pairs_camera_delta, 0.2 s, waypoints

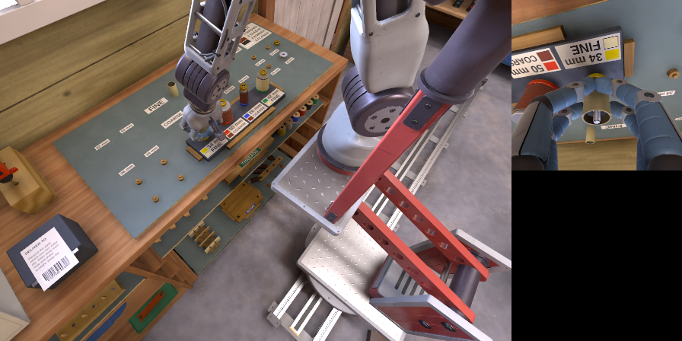R -153 -119 686, -21 23 95, -79 53 -31, 0, tips 18 -7 143, 18 5 142, -18 21 146, -18 -22 146. Base. Camera 1444, 1 -49 -87

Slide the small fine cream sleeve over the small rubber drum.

position x=+1 y=+3 z=+4 rotation rx=-0.2 ry=+0.1 rz=-0.1 grip=+9 thumb thumb_x=+0 thumb_y=-7 thumb_z=+3 index index_x=+0 index_y=+8 index_z=+4 middle middle_x=+0 middle_y=-6 middle_z=-1 ring ring_x=+0 ring_y=+6 ring_z=-1 | base forward=+0 left=+0 turn_left=+0.0
